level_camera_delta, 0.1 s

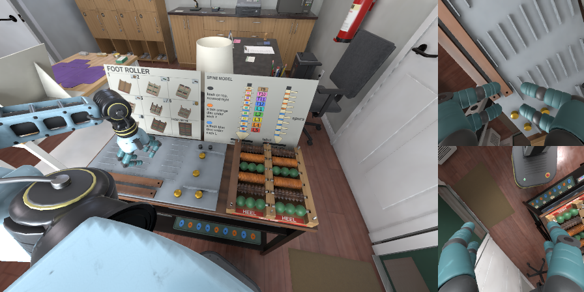R 397 287 -21, 0 100 0, -74 0 67, 112, tips 19 -66 131, 19 66 131, -19 66 131, -19 -66 131. L -265 447 331, 1 100 0, 69 0 73, 25, tips 19 20 109, 19 -21 109, -19 -21 109, -19 20 109. Base. Head 33 49. Camera 550, 0 75 66, 100 0 0

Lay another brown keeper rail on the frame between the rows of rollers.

R500500500500500500500 L429499497500476501501t500501501i500501501m500500501r500500501 B500500500
